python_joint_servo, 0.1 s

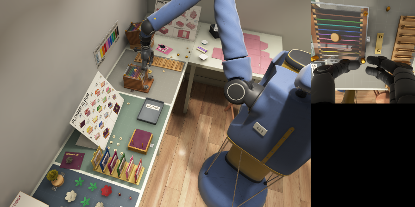R joints 29 143 -76 114 -45 27 -127, 100 -883 123, -4 -1 -100, -90 -43 4, 14, tips 0 -19 159, 15 18 160, -15 17 160. Torso joints 547. Base. Camera 927 -34 1204, -46 -42 -78, -68 73 1
arm.servo_j([0.508, 2.499, -1.332, 1.991, -0.783, 0.475, -2.211])
arm.gripper.move(0.014)
arm.move_thumb(0.000, -0.019, 0.159)
arm.move_index(0.015, 0.018, 0.160)
arm.move_middle(-0.015, 0.017, 0.160)
torso.move(0.547)
base.move(0.000, 0.000, 0.000)

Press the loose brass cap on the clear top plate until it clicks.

arm.servo_j([0.509, 2.510, -1.327, 1.990, -0.784, 0.488, -2.214])
arm.move_index(0.015, 0.017, 0.160)
